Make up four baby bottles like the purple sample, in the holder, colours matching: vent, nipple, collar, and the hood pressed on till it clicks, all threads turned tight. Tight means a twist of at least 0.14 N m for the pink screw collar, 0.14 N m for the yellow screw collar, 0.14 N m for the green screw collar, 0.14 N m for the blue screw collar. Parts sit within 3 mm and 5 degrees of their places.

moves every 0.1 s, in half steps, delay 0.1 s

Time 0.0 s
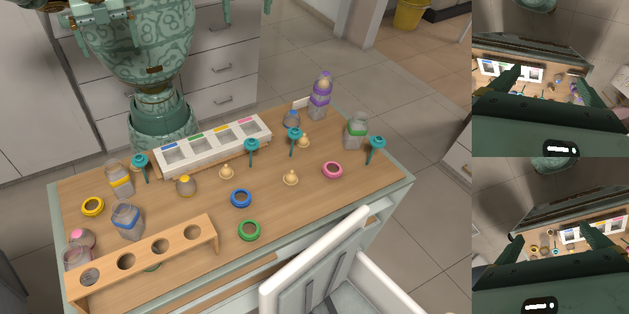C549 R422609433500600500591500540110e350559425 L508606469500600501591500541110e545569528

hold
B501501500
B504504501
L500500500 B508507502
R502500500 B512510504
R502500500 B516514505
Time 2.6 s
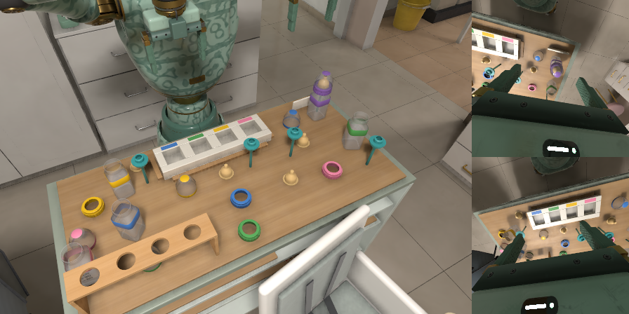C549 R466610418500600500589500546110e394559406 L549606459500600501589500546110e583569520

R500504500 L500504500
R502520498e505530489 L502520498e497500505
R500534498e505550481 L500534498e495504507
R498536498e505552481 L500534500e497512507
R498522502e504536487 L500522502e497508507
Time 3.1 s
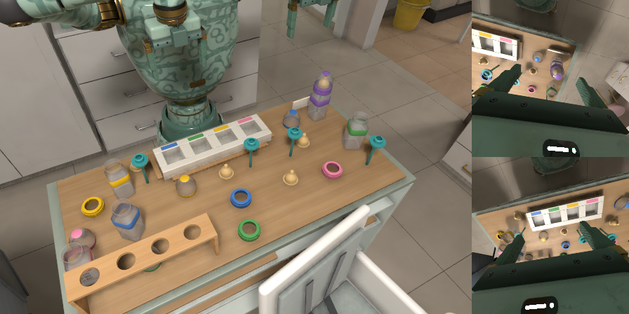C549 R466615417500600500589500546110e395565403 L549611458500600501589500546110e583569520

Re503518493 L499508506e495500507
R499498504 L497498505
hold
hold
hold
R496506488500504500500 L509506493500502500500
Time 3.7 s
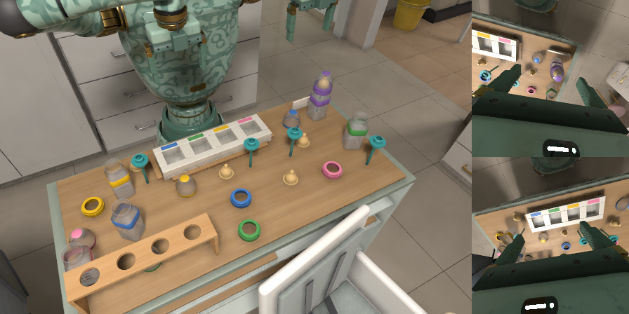C549 R466617418500600500589500546110e395570402 L549613459500600501589500546110e582570522

R489512469500510500493 L517516481500506500492
R480522442500518500500 L535530461500512500500
R470532419500524500494 L551540444500516500490
R464538404500530500500 L559550435500518500500
R463540396500532500494 L565554430498520500492
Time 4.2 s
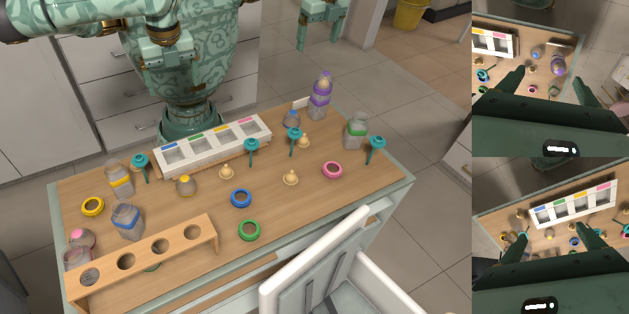C549 R462621406500600500594500534097e389574401 L557619451500600501592500539095e584575517

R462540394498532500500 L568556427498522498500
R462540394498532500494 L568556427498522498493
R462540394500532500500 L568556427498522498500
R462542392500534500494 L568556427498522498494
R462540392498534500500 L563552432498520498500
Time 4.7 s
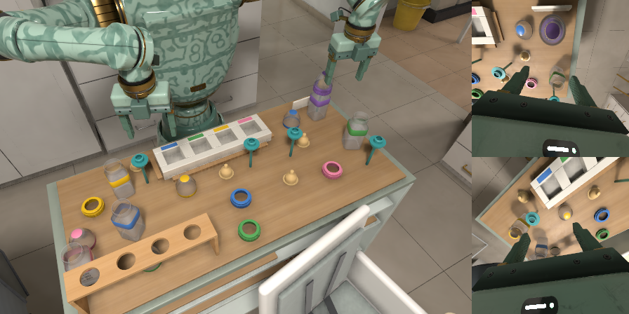C549 R451633377500600501600500505085e382581400 L575635432499600501598500520080e584586502

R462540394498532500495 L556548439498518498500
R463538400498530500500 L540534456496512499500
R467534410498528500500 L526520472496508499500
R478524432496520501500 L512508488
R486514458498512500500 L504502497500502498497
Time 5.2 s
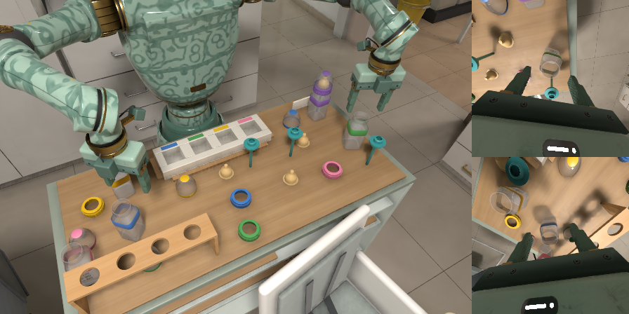C549 R441644350500600501597501475074e386588397 L588646418500600500600500506074e580595489

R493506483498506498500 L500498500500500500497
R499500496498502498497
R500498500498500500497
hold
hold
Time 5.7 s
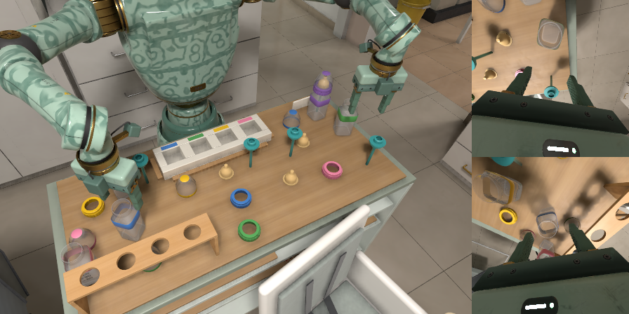C549 R439646344500600500595500470071e388589396 L588646417500600500600500505071e579595489

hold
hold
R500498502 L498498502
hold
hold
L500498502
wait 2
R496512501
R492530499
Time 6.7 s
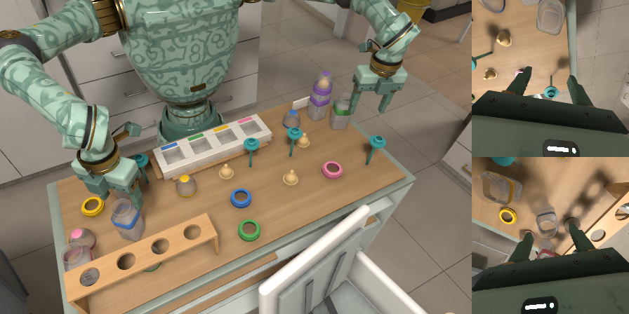C549 R439646344500600500595500470071e388589396 L588646417500600500600500505071e580595489

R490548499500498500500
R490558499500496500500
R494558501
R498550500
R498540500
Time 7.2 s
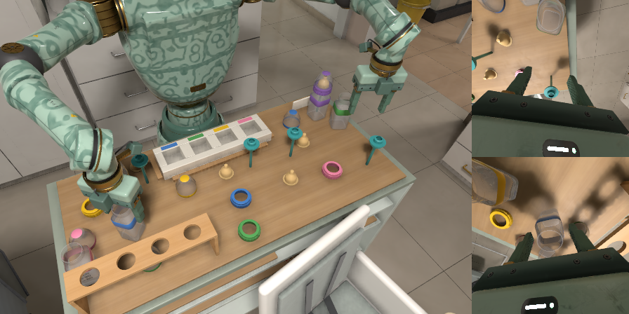C549 R437660344500600500596500472071e386596396 L588646417500600500600500505071e580595489

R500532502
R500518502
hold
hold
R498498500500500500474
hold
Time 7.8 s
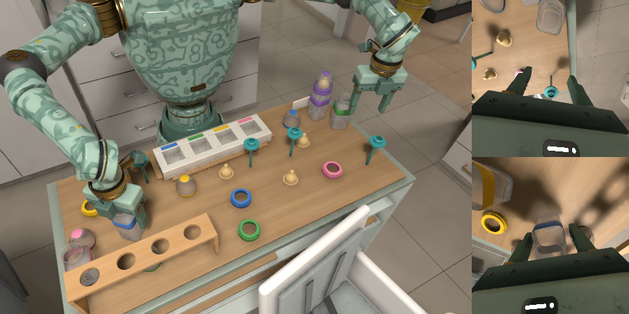C549 R437666344500600500596500472071e386599395 L588646417500600500600500505071e580595489

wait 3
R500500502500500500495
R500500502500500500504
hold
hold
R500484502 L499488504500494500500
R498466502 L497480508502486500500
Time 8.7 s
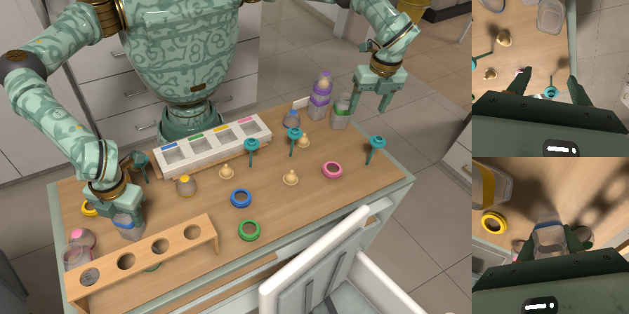C549 R437666344500600500596500472050e386599395 L588646417500600500600500506071e580595489

R498434500 L495482521504464499500
R501410504 L490490532506444501500
R507396519500494500500 L491494536507436503500
R512400539500484500500 L491496534507434505500
R522424568500472500500 L489496534505434505500
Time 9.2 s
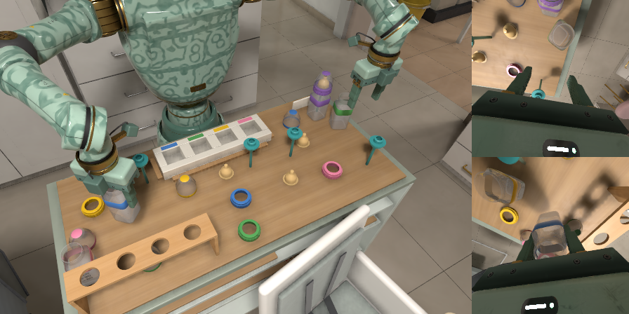C549 R438644347500600500597500475050e385590397 L586642424498600504588500548071e581590493

R530456595502464500500 L489498534505434505500
R536474608502458500500 L489498534505434507500
R536482612502456500500 L489496534505434507500
R539484614500456500500 L488496532503434508500
R536486612500456500500 L488498532503434508500
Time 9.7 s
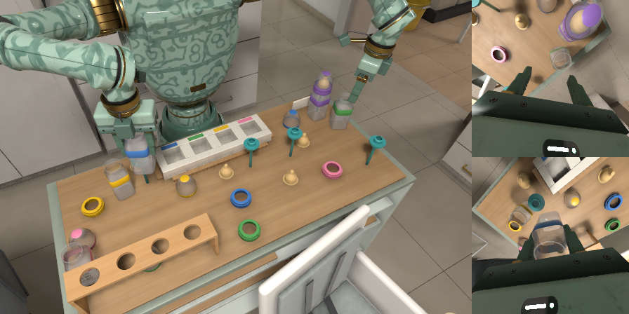C549 R447634372500600499599500511050e380583400 L583642433490599505543500590071e584587501

R536490612502458500500 L490500532503434508500
R535500604502460500500 L492504527501440508500
R528530579502468500500 L493512519501458504500
R517560548502480500500 L495518511500478502500e503498518
R507576521 L498514502e501498506
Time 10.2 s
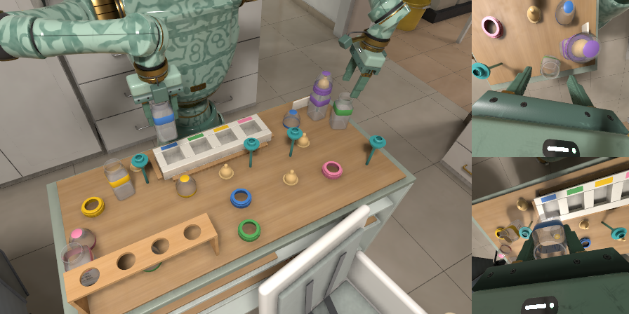C549 R456637398500600499590500543050e382581400 L581644440484599499494500600071e586586512

R501576506
R500562502
R500540502
R500518502
hold
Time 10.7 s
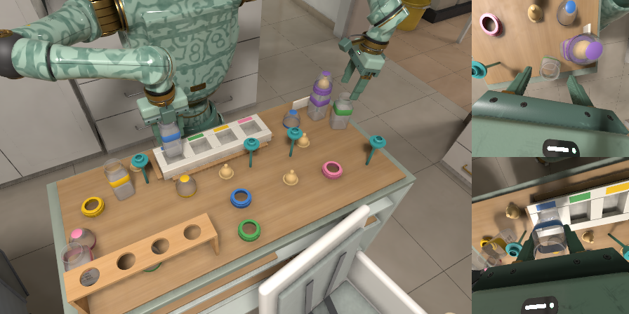C549 R456653399500600500589500545050e384589397 L581645440483599499492500600071e586585512

hold
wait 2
R498512498 L498514502500502500500
R495526497 L498532502500504500500
R495534497 L498550502500504500500
R498536500 L500558502500504500500
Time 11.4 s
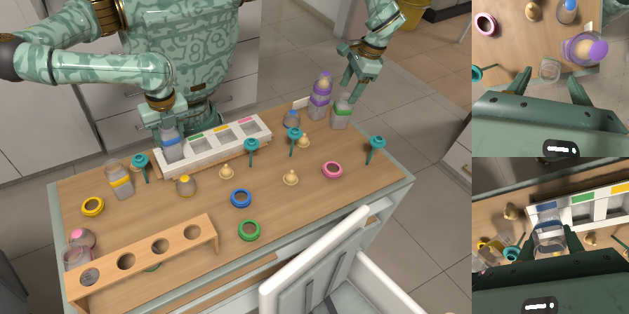C549 R456657398500600500589500545050e384591397 L581650440483599499494500600071e587587512

R500530502 L500558502498504500500
R500520502 L500552502
R500510500 L500542502
L498532500500500500500
L498518500
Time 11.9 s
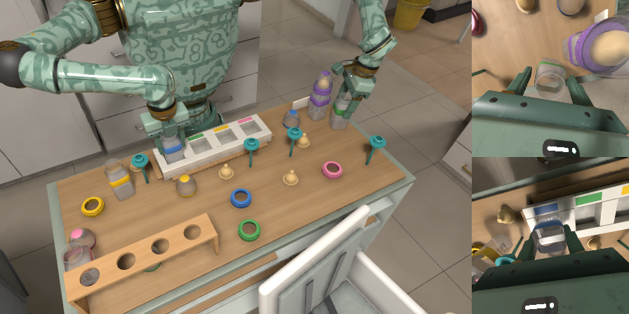C549 R456663398500600500589500545050e384595396 L581664440483599499497500600071e588594511

hold
L500500502
L500500502500500500474
hold
hold
hold
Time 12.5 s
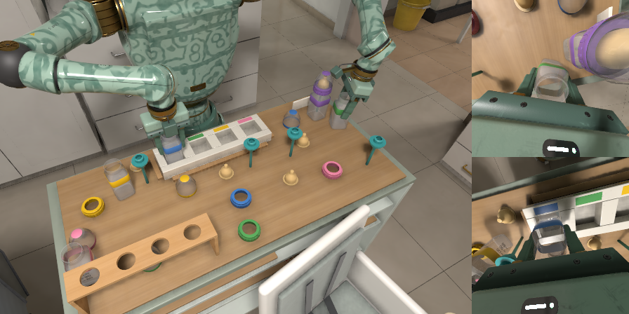C549 R456663398500600500589500545050e384595396 L581666440483599499497500600050e588595511

hold
L500498500500500500494
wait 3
R498500502500500500516 L498482502
R498496502 L498460502
R498482500 L498428502
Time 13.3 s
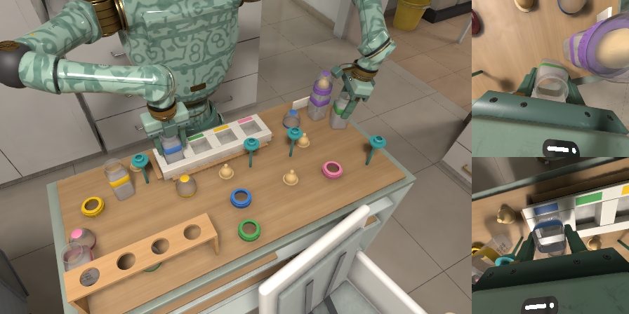C549 R456663398500600500589500545066e384595396 L581665440483599499497500600050e588594511

R500460500 L500400502
R500428502 L498382502
R496404501500504502500 L498376502
R480416489507522503500 L498376500
R464444475511544505503 L492380499500502500500
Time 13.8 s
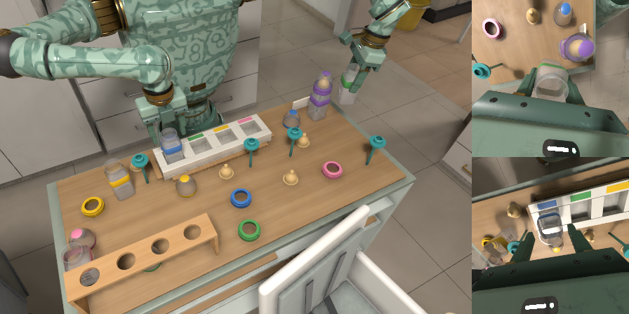C549 R456649398500600500590500544066e383588398 L581638441483599499496500600050e586583513

R450478465515560504500 L462404489502512500500
R446498461517568504500 L433438481502520500500
R446506461518572501500 L407484473500528500500e479472465
R448506461518572499505 L392520469500532500500e482488456
R450506459516570496500 L386536468500534500500
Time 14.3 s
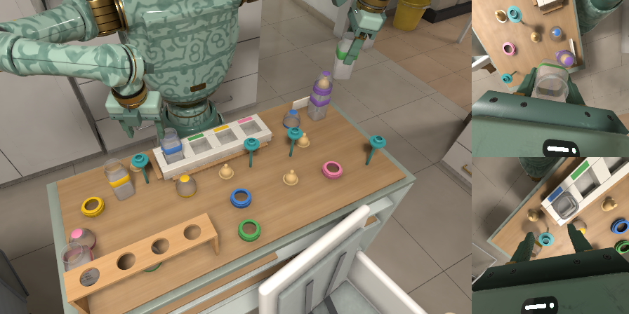C549 R443642389502599514600500490069e372589402 L568618437483599502510500600050e580572507

R452506459515570494500 L386538466500534500500
R452506459515570492500 L384538466498536502500
R454506458513568490500 L386538468498536502500
R463504465509556491500 L386540468500534502500
R472502476507540493500 L384540466500534500500
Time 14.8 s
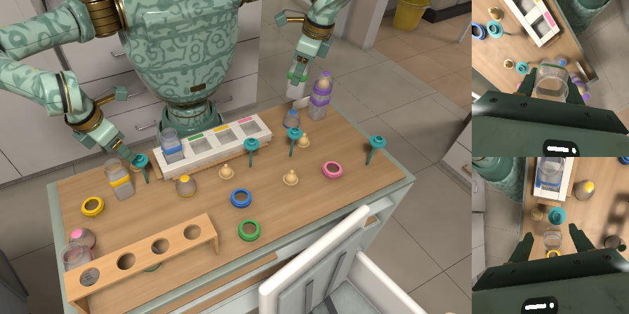C549 R430644378521595522572500431071e359596408 L537628428485599507541500591050e573573490

R486502488504520497500 L386540466498534500500
R495500497500506500500 L386540468498534502500
L388538466498534502500
R500498502 L386538466498534502500
L384538466498536502500
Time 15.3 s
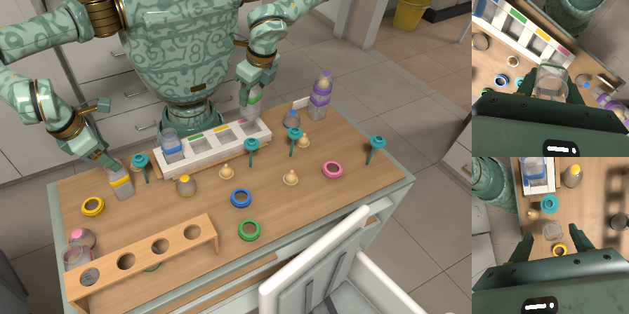C549 R426645374528594520557500418071e355598411 L507639419488599512568499573050e557577469

L386540466498534500500
L394540467498532500500
L407538473498528502500
L439534483498518502500
L473530492498508500500
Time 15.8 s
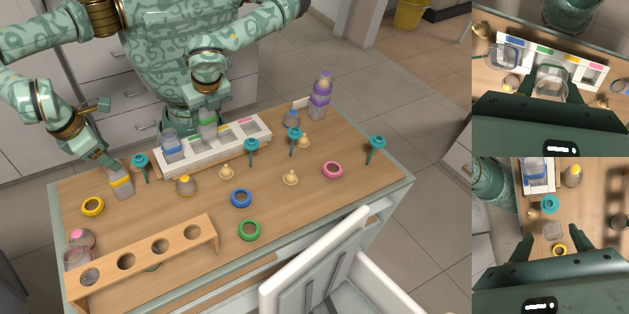C549 R426645374528594520557500418071e355598411 L478649410492598516587499549050e532587453

L493518497
hold
hold
hold
hold
hold
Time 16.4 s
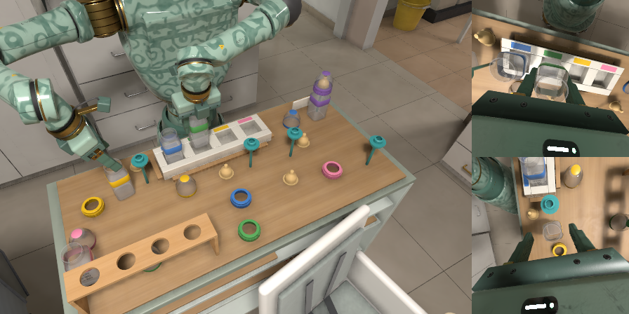C549 R426645374528594520557500418071e355598411 L474653409492599515589500546050e528590452

hold
R498514500
R498530500
R496546501
R496556499
R496556501
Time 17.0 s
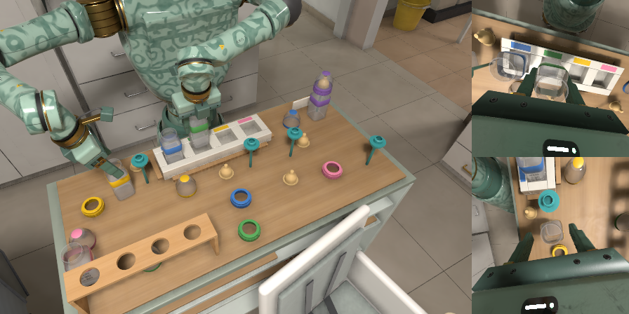C549 R425653374528594520558500418071e355600411 L474653409492599515589500546050e529590452

R498550500e500508500
R500540500
R500532500
R500518502
hold
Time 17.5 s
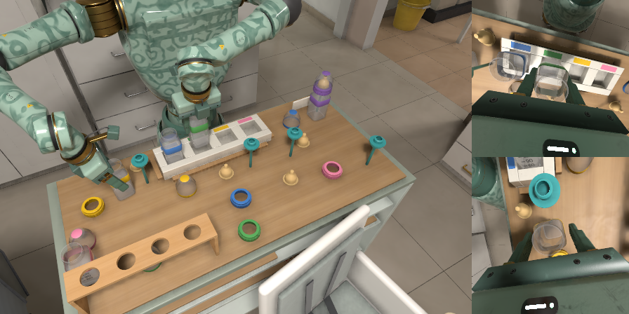C549 R425665374528594520558500418071e355603410 L474653409492599515589500546050e528590452

R500498502
R500498502500498498474
hold
R500498500500500500500
hold
hold
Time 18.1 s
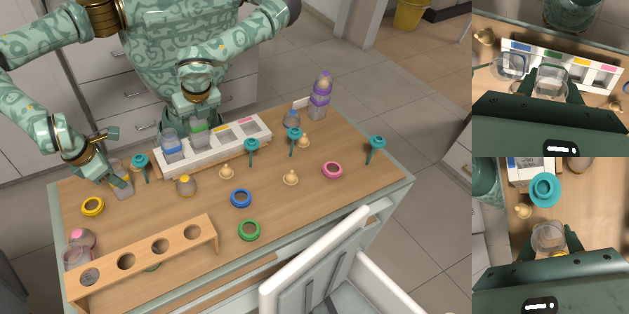C549 R425665374528594520558500419050e355603410 L474653409492599515589500546050e528590452

R498498502500500500495
hold
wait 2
L502486502
L504478501500502500500
L504494499
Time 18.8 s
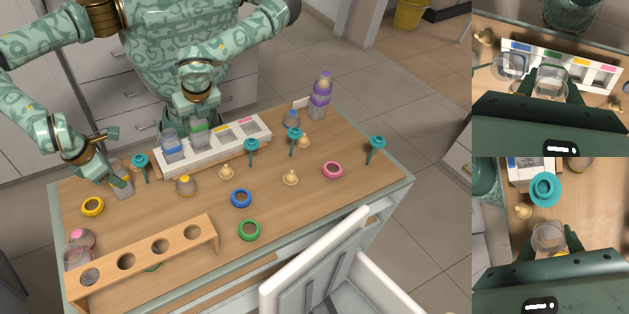C549 R425665374528594520558500419050e355603410 L474652409492599515589500546050e529589452

L502516500
R500500500 L500516502
L500506502
hold
hold
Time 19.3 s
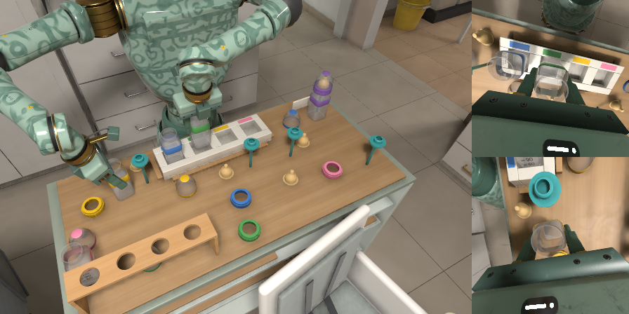C549 R425665374528594520558500419050e355603410 L475653409493599515589500545050e529590452

hold
L500512500
L500526500
L498534500
L500536500
L500530500498498502500
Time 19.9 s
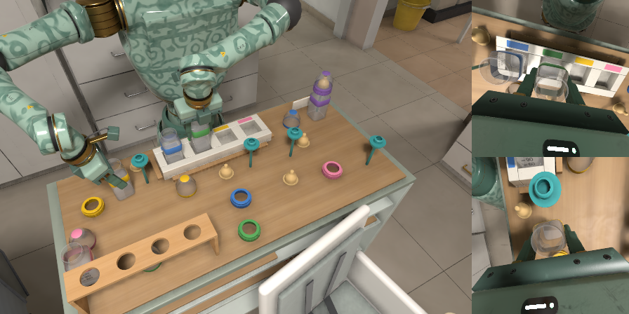C549 R425665374528594520558500419050e355603410 L475658408493599515589500545050e529593451

L500522502
L500510502
hold
hold
hold
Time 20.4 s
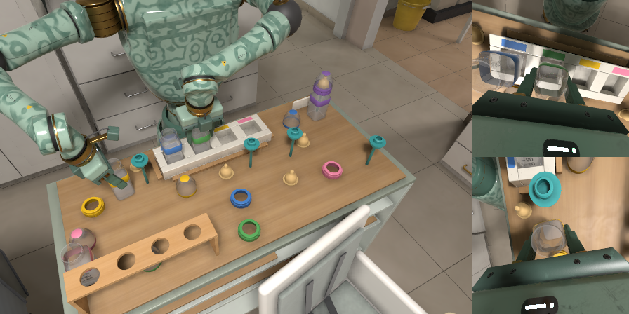C549 R425665374528594520558500419050e355603410 L475664408492599515589501546050e529596451

L500498500500500498516
L500496500
L500482502
L500462502
L500430502
L506406501
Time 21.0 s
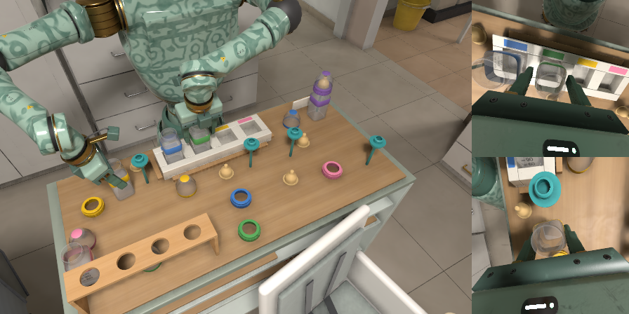C549 R425665374528594520558500419050e355603410 L475660408492599515589500546066e529594451

L535414489489502494500
L571440476474500486497
L602468465463500481500
L619490458456500478500
L619500458456500476500
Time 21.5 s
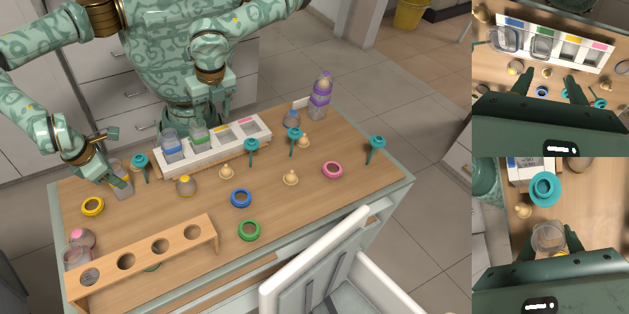C549 R425665374528594520558500419050e355603410 L489641403501600497589500545063e538581457

L606502462461500479500
L567512476476500487500
L529520492489500494500
L508514497
L500504500
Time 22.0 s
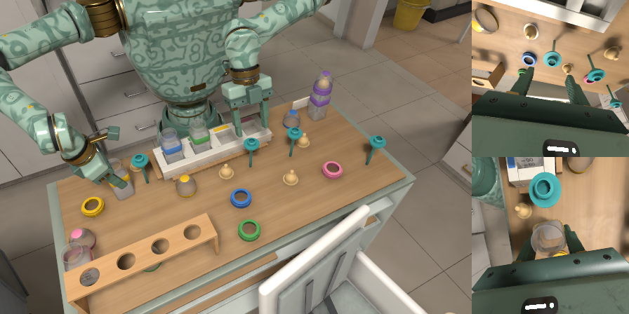C549 R425665374528594520558500419050e355603410 L511644395515594470589500545063e552582464

hold
hold
hold
L500508502500500500486
L500518500500500500472
L500530500
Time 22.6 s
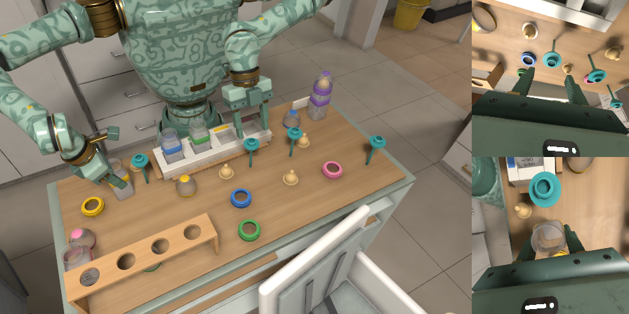C549 R425665374528594520558500419050e355603410 L511645395515594469589500545049e552583463

L500536498
L498530500
L500520500
L500512502
L500504502
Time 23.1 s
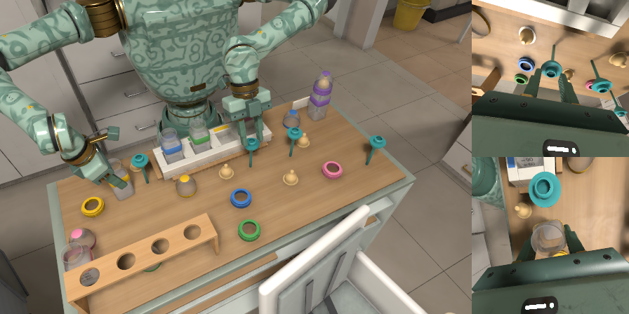C549 R425665374528594520558500419050e355603410 L511653395515594470589500545035e552587462

hold
L500498502500498500483
hold
hold
hold
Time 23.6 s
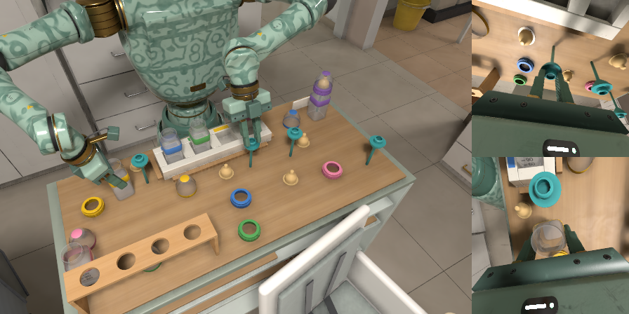C549 R425665374528594520558500419050e355603410 L511654395516594470589500546022e552587462

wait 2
L494484501500502500500
L484468502500506500500
L456452504500518500500
L426442505500532500500
L408432505500538500500
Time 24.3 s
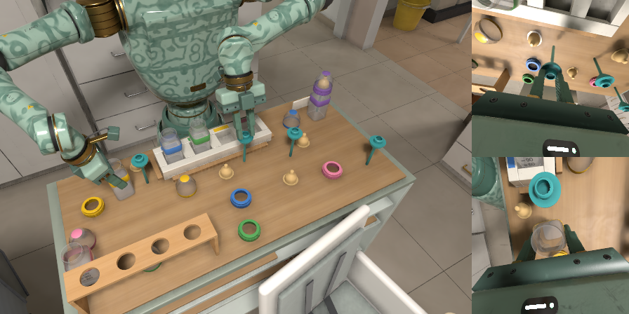C549 R425665374528594520558500419050e355603410 L505646395513594468593500537022e551584462

L400428506500540500500
L398428509500542500500
L398428509498544500500
L398428509498544500500
L398432509500542500500
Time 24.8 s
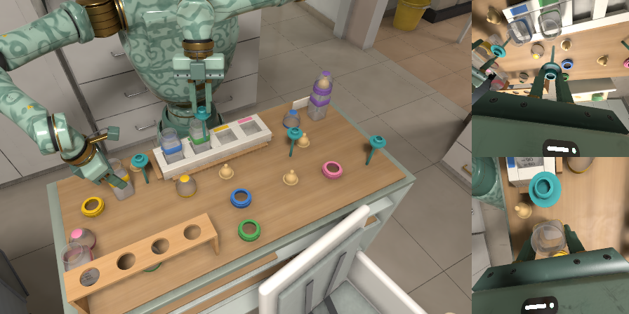C549 R425665374528594520558500419050e355603410 L477627397500594466600500498022e538577458

L404450508500538500500
L418476506500534502500
L448522504498522502500
L478562501498510500500
L496582501
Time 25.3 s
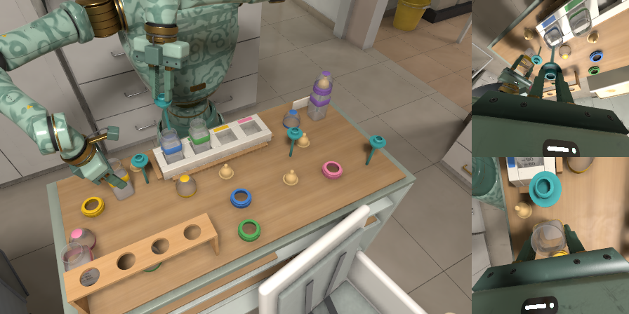C549 R425665374528594520558500419050e355603410 L457623398490594467595500470022e523576455

L500580502
L500564502
L500542502
L500520502
hold
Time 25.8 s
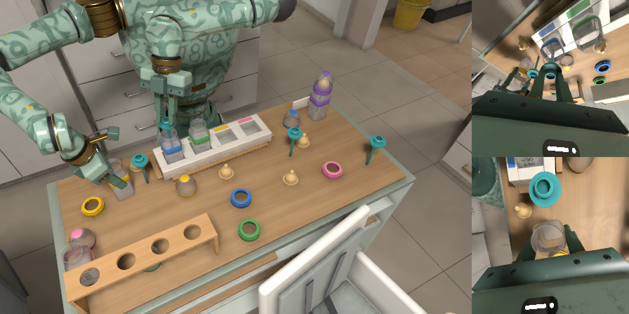C549 R425665374528594520558500419050e355603410 L457640398490594467595499469022e525586452

hold
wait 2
L500508500
L500518500500500502500
L500524500
L500524500
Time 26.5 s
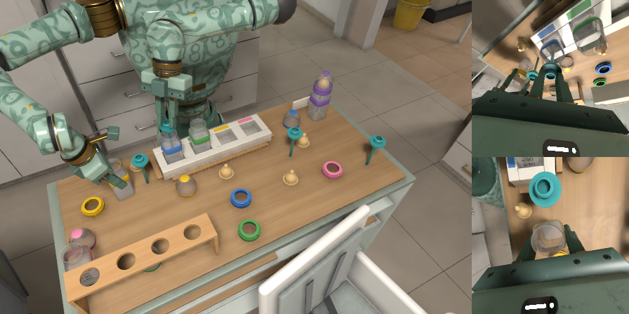C549 R425665374528594520558500419050e355603410 L457642398489594467595500469022e525588451

L500520500
L500516502500500500518
hold
hold
hold
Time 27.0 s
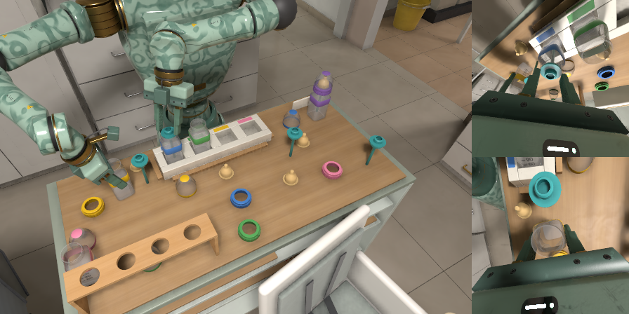C549 R425665374528594520558500419050e355603410 L457647398489594468595500469040e526591451

hold
hold
R500482502 L500486502
R500458502 L504470501500502498500
R500424502 L519454503502508498500
R500396502 L535448507504516497505
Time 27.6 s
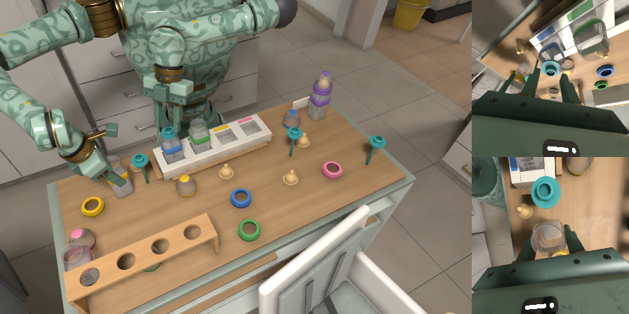C549 R425661374528594520558500419050e355602411 L457644398489594468595500468040e526589451

R505380503500498500500 L568464510508532497500
R514378510500492500500 L599488512509544495503
R543400530500474502500e536454481 L615506512511552492500e584540524
R572428550500456502500 L619514513511554490503
R592462563500444500500 L619518515510554488500
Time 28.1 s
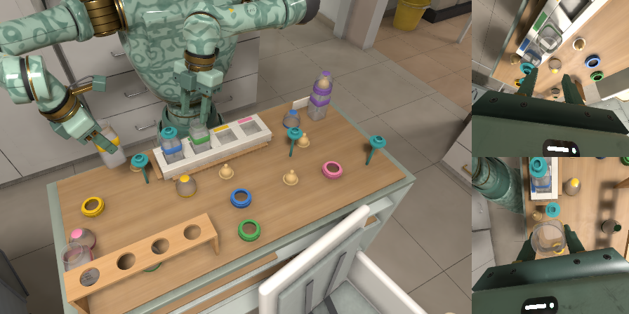C549 R429631377526594522565500424050e358592409 L477637400485596479580499440048e543591456

R601484570500438500500 L619516515510554488504
R601494572502438500500 L619516513508554487500
R603496570502438500500 L621518513508554485503
R603496572500436498500 L623518512506554485500
R603496570500436498500 L621516513504552485503
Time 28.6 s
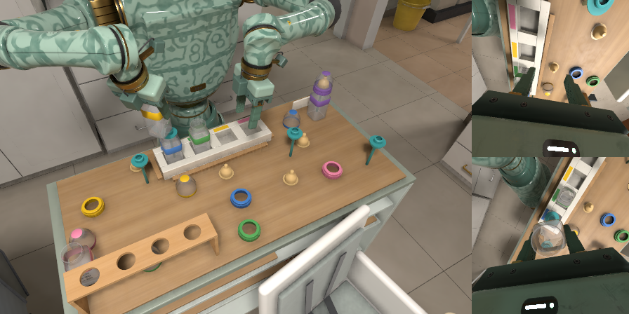C549 R456626395509594533596501471050e382585399 L510641404488599494540500409058e558599464

R603496568502436498500 L613514512502548486500
R603498566502438498500 L600514510502544486500
R596508563500442498500 L574510507500532488500
R585524556500448498500 L547504505499520492500
R556552536500466498500 L521502503499510496500
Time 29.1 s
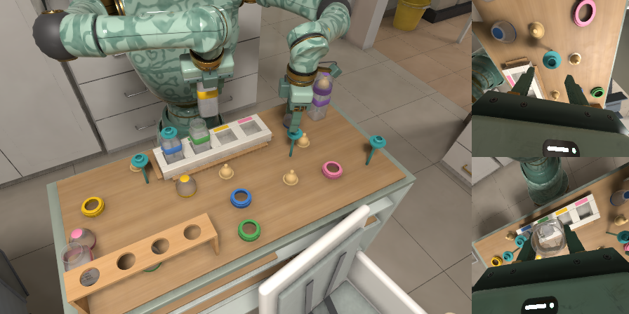C549 R484626413489594533596500530050e417579398 L538645406499600500499500400061e567603471

R527578516500484498500
R508590503500494498500
R500586500
R500568500 L500498502
R500548500
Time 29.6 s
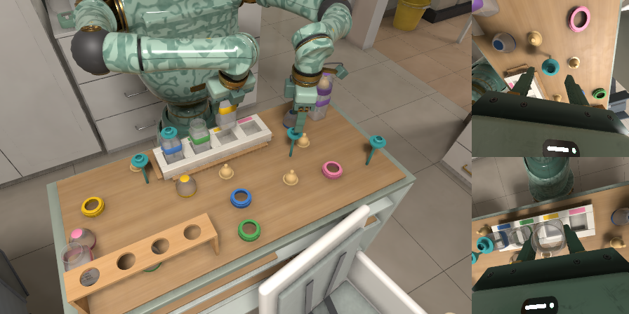C549 R492646418484594531589500546050e428589398 L540646406500600500495500400061e568604472

R498524500
R498506500
hold
hold
hold
R500512500 L498508500500500500487
